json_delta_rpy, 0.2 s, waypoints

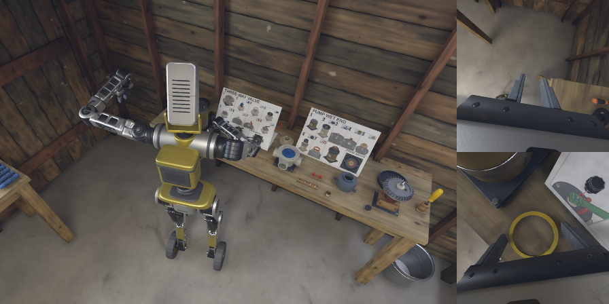R 486 -4 16, 26 24 -93, 69 -73 0, 110. L 381 530 314, 12 36 -93, 95 -32 0, 32. Base. Camera -789 -373 1352, 65 13 -75, 23 -97 2

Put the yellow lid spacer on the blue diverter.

{"right": {"position": {"x": -0.4, "y": 0.8, "z": 0.0}, "grip": 0.80}}
